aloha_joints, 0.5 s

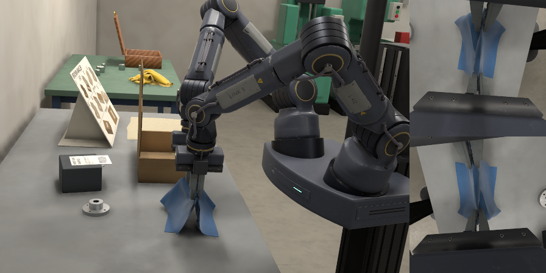R joints -1 45 22 106 -43 42 -23, 443 -49 901, 3 14 -99, 97 -25 0, 5. L joints 4 50 28 97 -43 51 -56, 469 57 900, -3 -13 -99, -97 25 0, 4. Torso joints 546. Base. Camera 907 1130 1392, -37 -88 -28, -93 36 8
[0.062, 0.866, 0.482, 1.696, -0.753, 0.898, -0.980, 0.03, -0.026, 0.784, 0.387, 1.845, -0.755, 0.739, -0.402, 0.05, 0.546, 0.000, 0.000, 0.000]

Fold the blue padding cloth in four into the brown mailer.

[-0.083, 0.764, 0.567, 1.607, -0.635, 1.088, -0.915, 0.05, 0.115, 0.498, 0.509, 1.879, -0.584, 0.931, -0.609, 0.06, 0.546, 0.000, 0.000, 0.000]
